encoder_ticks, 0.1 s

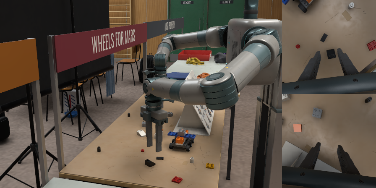R joints 78 52 -99 128 -107 80 -109, 454 -238 102, 0 0 -100, 12 -99 0, 51. L joints 68 52 -86 113 73 -83 95, 525 275 77, -1 -1 -100, -54 84 0, 51. Torso joints 735. Base. Camera 612 1474 623, -3 -97 -26, -100 3 -1
2939,2639,924,3510,826,2963,813,51,2827,2638,1069,3339,2880,1101,3125,51,735,0,0,2048

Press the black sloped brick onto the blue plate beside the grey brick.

2938,2639,924,3510,826,2963,814,51,2804,2641,1070,3287,2863,1130,3130,51,735,0,0,2048
